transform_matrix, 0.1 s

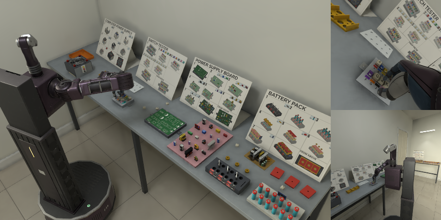R 408 -214 59, -11 5 -99, 93 -35 -12, 12, tips 12 22 105, 13 56 106, 6 37 62, -8 34 55, -18 33 50. Base. Camera -810 -1262 1210, 67 39 -64, 46 -89 -6
matrix: 0.355 0.928 -0.112 0.408 0.935 -0.352 0.045 -0.214 0.002 -0.121 -0.993 0.059; gripper: 0.012; thumb: 0.012 0.022 0.105; index: 0.013 0.056 0.106; middle: 0.006 0.037 0.062; ring: -0.008 0.034 0.055; little: -0.018 0.033 0.050
base: 0.000 0.000 0.000

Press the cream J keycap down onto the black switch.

matrix: 0.356 0.927 -0.121 0.407 0.935 -0.353 0.047 -0.213 0.001 -0.129 -0.992 0.059; little: -0.018 0.033 0.049
